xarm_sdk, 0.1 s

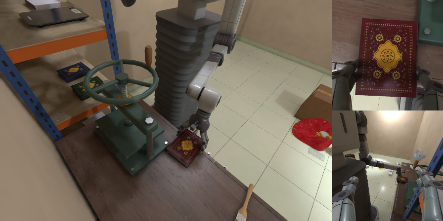R 376 -108 495, -27 93 -23, 94 31 13, 126, tips 0 -75 146, 12 74 147, -12 74 147. L 435 469 22, 34 5 -94, 11 -99 -2, 112, tips 0 66 146, 12 -64 147, -12 -61 147. Camera 838 662 659, -52 -47 -72, -72 69 7
right.set_servo_cartesian([375.6, -108.2, 495.3, 151.2, -74.6, 135.8])
right.set_gripper_position(850)
right.move_thumb(0.0, -74.9, 145.6)
right.move_index(11.5, 73.6, 146.7)
right.move_middle(-11.5, 73.6, 146.7)
left.set_servo_cartesian([435.4, 468.8, 22.0, -179.0, -20.1, 5.9])
left.set_gripper_position(755)
left.move_thumb(0.0, 66.5, 145.8)
left.move_index(11.5, -63.6, 146.9)
left.move_middle(-11.5, -61.5, 146.9)

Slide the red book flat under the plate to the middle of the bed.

right.set_servo_cartesian([375.6, -108.3, 495.3, 151.3, -74.5, 135.7])
left.set_servo_cartesian([435.2, 470.5, 24.7, -178.8, -20.2, 5.8])
left.set_gripper_position(655)
left.move_thumb(0.0, 29.6, 147.3)
left.move_index(11.5, -36.7, 149.1)
left.move_middle(-11.5, -35.4, 149.0)
